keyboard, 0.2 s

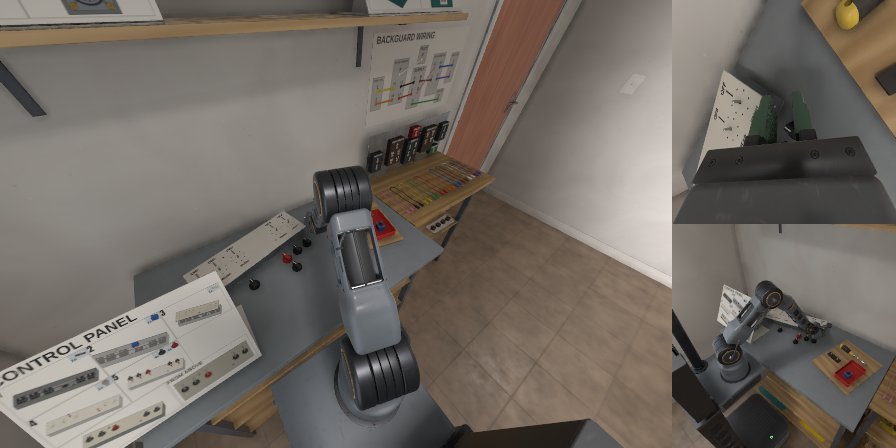R -92 651 668, -24 66 71, 92 38 -4, 22. Base. Camera 750, 0 71 71, 100 0 0

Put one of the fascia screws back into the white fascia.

> d41 f4 w21 k9 e3 l5
